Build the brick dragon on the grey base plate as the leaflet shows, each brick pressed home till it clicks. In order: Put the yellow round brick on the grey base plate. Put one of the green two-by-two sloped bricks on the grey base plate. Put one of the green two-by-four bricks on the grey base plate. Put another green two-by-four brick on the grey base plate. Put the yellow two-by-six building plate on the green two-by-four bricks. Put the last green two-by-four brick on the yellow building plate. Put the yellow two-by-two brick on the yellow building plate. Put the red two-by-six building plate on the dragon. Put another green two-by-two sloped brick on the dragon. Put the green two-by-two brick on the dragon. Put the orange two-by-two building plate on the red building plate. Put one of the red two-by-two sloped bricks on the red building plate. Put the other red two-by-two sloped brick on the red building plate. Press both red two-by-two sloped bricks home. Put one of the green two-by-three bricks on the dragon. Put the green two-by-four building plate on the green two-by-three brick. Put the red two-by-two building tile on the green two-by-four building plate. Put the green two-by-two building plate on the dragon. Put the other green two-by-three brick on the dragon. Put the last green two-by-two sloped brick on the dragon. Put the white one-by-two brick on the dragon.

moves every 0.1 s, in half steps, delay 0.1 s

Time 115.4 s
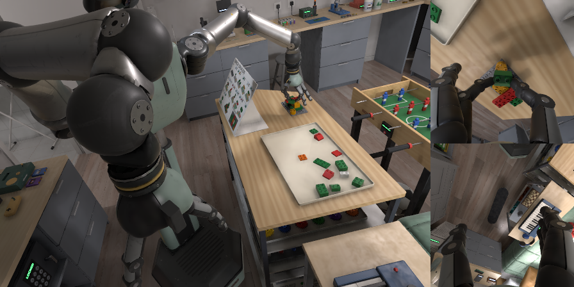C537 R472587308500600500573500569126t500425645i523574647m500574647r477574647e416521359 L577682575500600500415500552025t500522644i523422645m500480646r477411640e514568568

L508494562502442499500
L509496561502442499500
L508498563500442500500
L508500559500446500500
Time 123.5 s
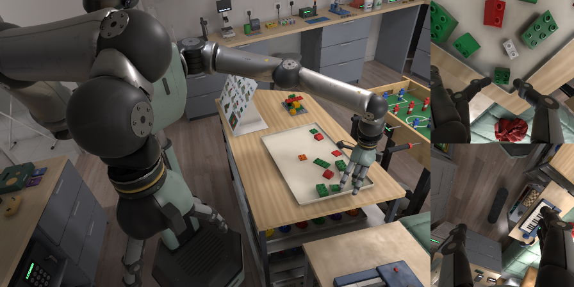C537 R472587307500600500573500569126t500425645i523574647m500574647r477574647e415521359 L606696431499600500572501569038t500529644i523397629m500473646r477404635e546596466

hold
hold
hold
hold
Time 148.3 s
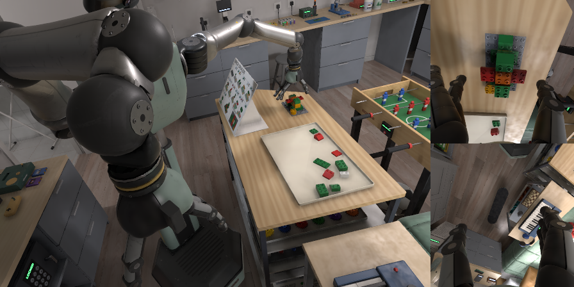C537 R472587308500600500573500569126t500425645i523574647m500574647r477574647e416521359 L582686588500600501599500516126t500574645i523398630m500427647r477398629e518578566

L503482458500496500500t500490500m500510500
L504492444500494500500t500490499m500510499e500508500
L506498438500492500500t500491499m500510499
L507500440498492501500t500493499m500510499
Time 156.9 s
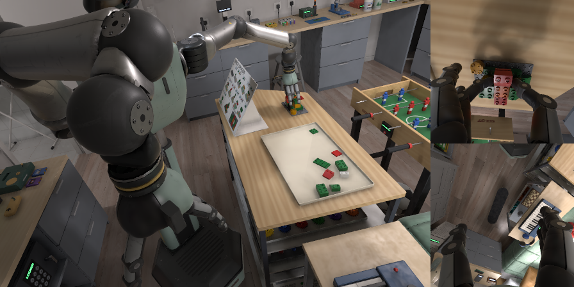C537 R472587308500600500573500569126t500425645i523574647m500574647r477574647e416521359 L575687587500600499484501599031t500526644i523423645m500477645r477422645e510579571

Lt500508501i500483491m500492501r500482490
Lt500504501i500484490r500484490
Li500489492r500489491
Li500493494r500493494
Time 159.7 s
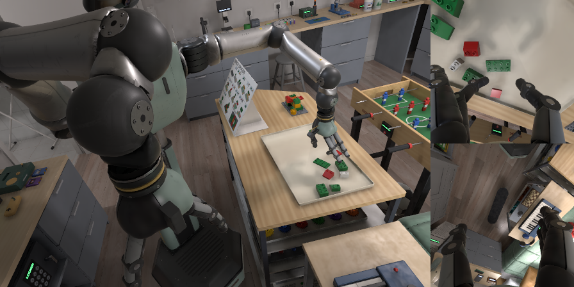C537 R472587308500600500573500569126t500425645i523574647m500574647r477574647e415521359 L583687461500600501442499582048t500534645i523400631m500468646r477400632e551582516

L500530423499492498500
L500544457497496499500
L499530485r500499499
L499508498499498498500
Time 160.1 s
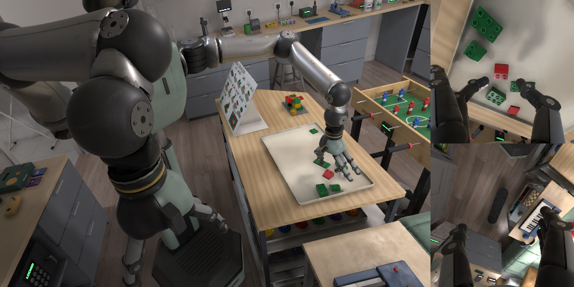C537 R472587307500600500573500569126t500425645i523574647m500574647r477574647e415521359 L584695446500600500438500579048t500534645i523400631m500468646r477397629e552587504

L496498502
hold
L496500500t500498499i500497498m500502500
L498510501t500494499m500505500
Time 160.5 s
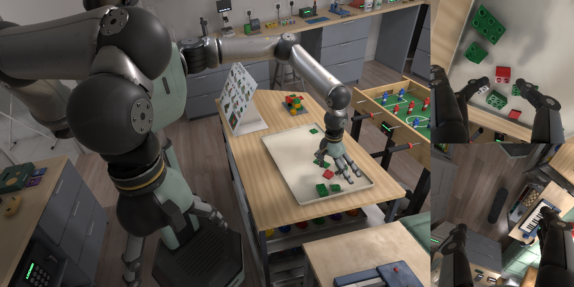C537 R472587308500600500573500569126t500425645i523574647m500574647r477574647e415521359 L584695446500600500437500578048t500534645i523400631m500468646r477398629e552587504

L498520501500502500500t500491500m500508500e501506484
L496522502t500489500m500511500e501506484
L498520501t500498500m500503500
L498514501t500490498i500503503m500515496r500503503
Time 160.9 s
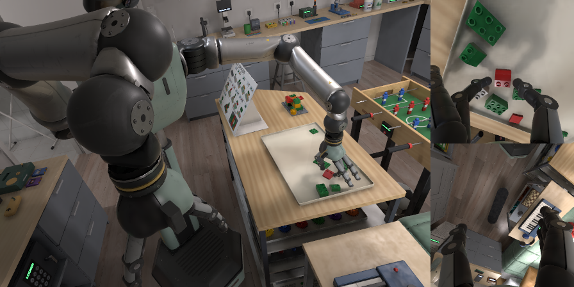C537 R472587308500600500573500569126t500425645i523574647m500574647r477574647e415521359 L584699447500600500438500579034t500527645i523398629m500475646r477398629e552588502

L496508500t500499500i500499500m500501500r500500499
L496502500t500490497i500502502m500513496r500502502
Lt500483494i500503503m500525490r500503503
L496498500t500476490i500507506m500535483r500505504
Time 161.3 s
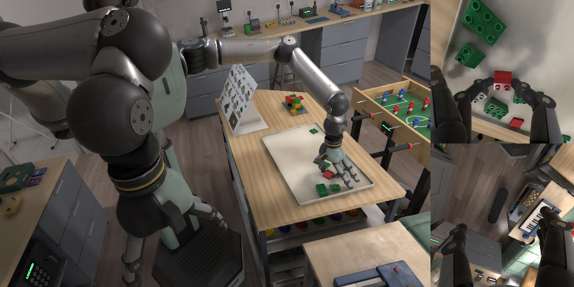C537 R472587308500600500573500569126t500425645i523574647m500574647r477574647e415521359 L584701447500600500438500579028t500524645i523398630m500479646r477400631e552589501

L496492500i500508506m500534483r500507505
L498472501i500507506r500506505
L498452510i500506505r500507505
L499450541500504500500i500507504r500507504
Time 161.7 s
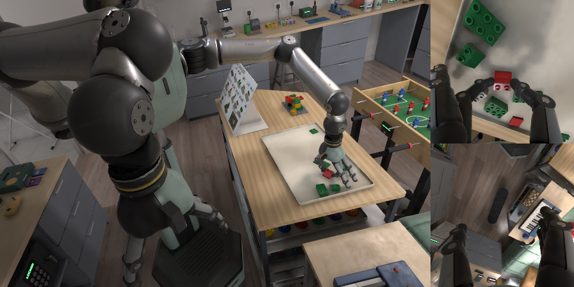C537 R472587308500600500573500569126t500425645i523574647m500574647r477574647e415521359 L584699447500600500438500579025t500523644i523406637m500480646r477406637e552588502

L501460579500508500500
L503472605500510500500i500502501r500505503
L504480620500512500500r500507504
L505484622500512500500
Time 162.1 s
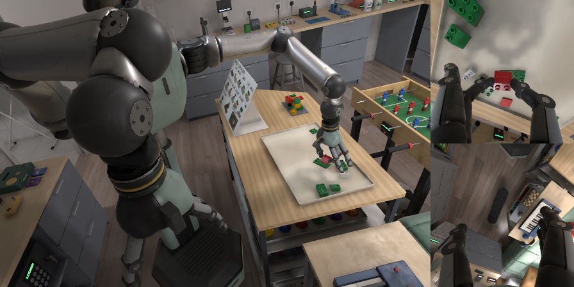C537 R472587308500600500573500569126t500425645i523574647m500574647r477574647e415521359 L584691461500600500442500582025t500523644i523416643m500480646r477414641e550583518

L505484622500512500500
L504484624500512500500
L503484621500512500500
L503484622501512502500
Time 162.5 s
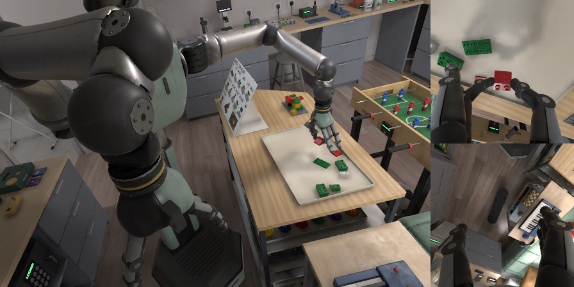C537 R472587308500600500573500569126t500425645i523574647m500574647r477574647e415521359 L586688488500600500450501587025t500523644i523416643m500480646r477419644e542582539

L503484622501514502500
L505484622500512500500
L505484622499512498500
L504484620502512499500e461504538
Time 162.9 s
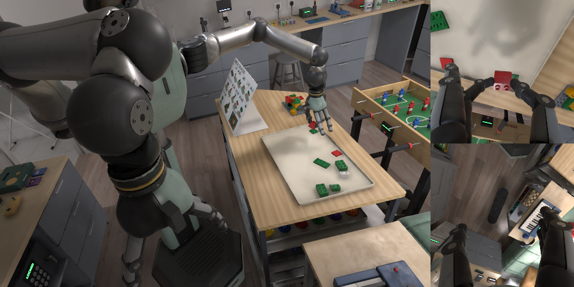C537 R472587308500600500573500569126t500425645i523574647m500574647r477574647e416521359 L587684519500600499460500591025t500523644i523416643m500480646r477419644e529580556

L503484622502512499500
L503484622500512500500
L503484622500512500500
L504484620502512499500
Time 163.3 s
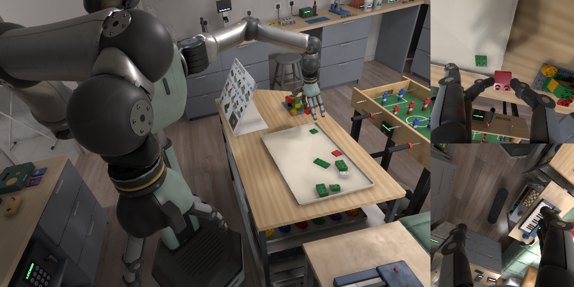C537 R472587308500600500573500569126t500425645i523574647m500574647r477574647e416521359 L589681546500600500468500595025t500523644i523416643m500480646r477420644e522580563

L505486622502514499500
L504490620499512498500
L504492615499512498500
L502494603502510499500
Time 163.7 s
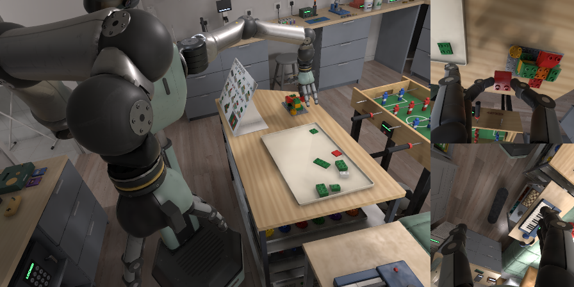C537 R472587308500600500573500569126t500425645i523574647m500574647r477574647e416522359 L590679569500600499477501597025t500523644i523416643m500480646r477420644e521579564

L504500584502508499500
L503512553502506499500
L500520530
L497514511
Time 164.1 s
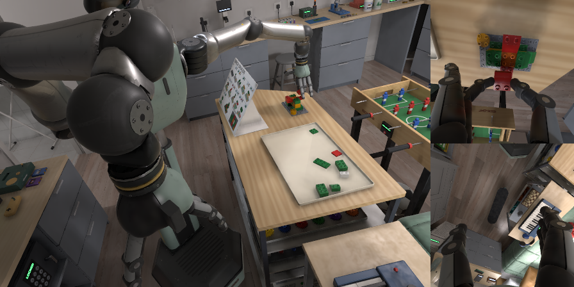C537 R472587308500600500573500569126t500425645i523574647m500574647r477574647e416522359 L591680588500600499483500599025t500523644i523416643m500480646r477420644e527581558

hold
L497498499
hold
hold
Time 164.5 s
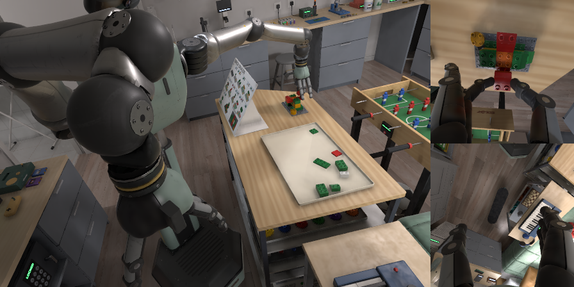C537 R472587308500600500573500569126t500425645i523574647m500574647r477574647e416522359 L591682589500600500483500599025t500523644i523416643m500480646r477420644e528581558

L496514500501502497500
L494528501
L494522501
L495510498
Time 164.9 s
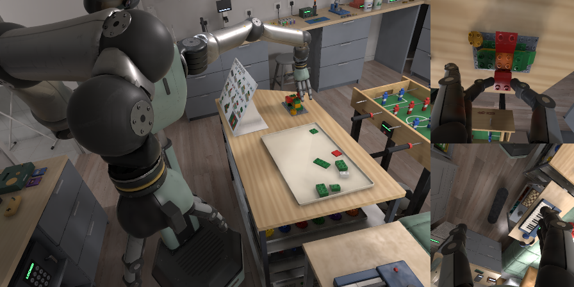C537 R472587308500600500573500569126t500425645i523574647m500574647r477574647e416522359 L591685589501600500484500599025t500523644i523416643m500480646r477420644e527582558

L497504499
L497502499
L497500499
L497498499
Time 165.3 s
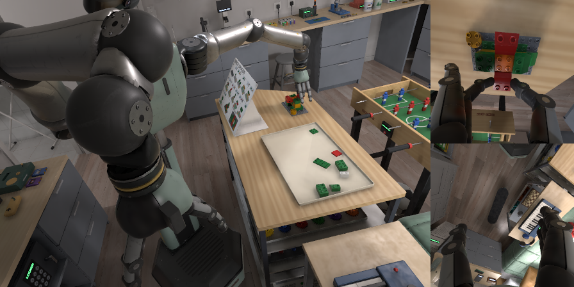C537 R472587308500600500573500569126t500425645i523574647m500574647r477574647e416522359 L590687589501600500484500599025t500523644i523416643m500480646r477420644e528582558

hold
hold
hold
Lt500488496i500498499m500518493
L497496499t500499500i500499500m500501500
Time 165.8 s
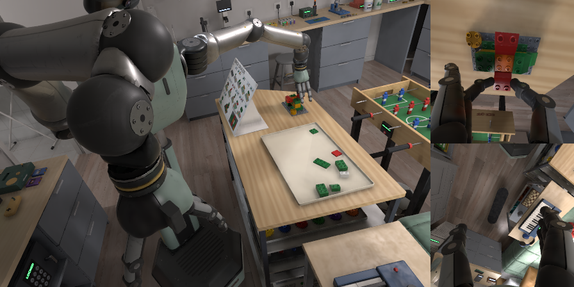C537 R472587308500600500573500569126t500425645i523574647m500574647r477574647e416522359 L590687589501600500484500599025t500523644i523416643m500480646r477420644e528582558

Lt500501500m500499500
hold
Lt500501500
Lt500501500m500499500r500499499
Lt500505500i500497498m500495500r500496498
hold
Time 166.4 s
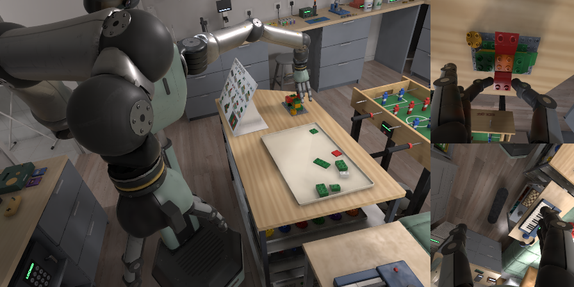C537 R472587308500600500573500569126t500425645i523574647m500574647r477574647e416522359 L590687589501600500484500599031t500525644i523415643m500477646r477419644e527582558

Li500498499
L496498500i500491494r500490494
Li500490493r500488492
L496496500i500493495r500488492
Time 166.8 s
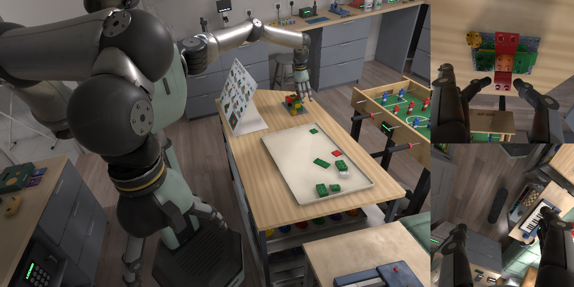C537 R472587308500600500573500569126t500425645i523574647m500574647r477574647e416522359 L590687589501600500484500599039t500529644i523408638m500473646r477410639e527582558

L497490499i500495496r500490493
L497482499t500500501i500495496m500499501r500492494
L496474500
L497466499r500497497
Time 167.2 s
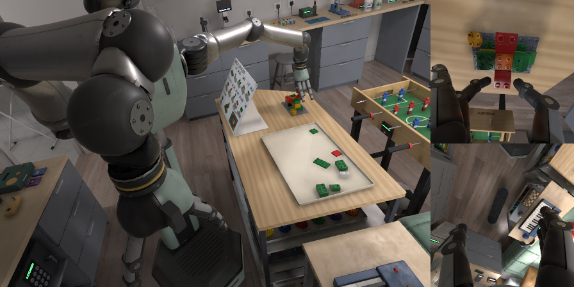C537 R472587308500600500573500569126t500425645i523574647m500574647r477574647e416522359 L590684589501600500484500599040t500530645i523402633m500472647r477400631e527581559

L496470500i500496496r500498498
Li500496497
hold
L497498499500502500500
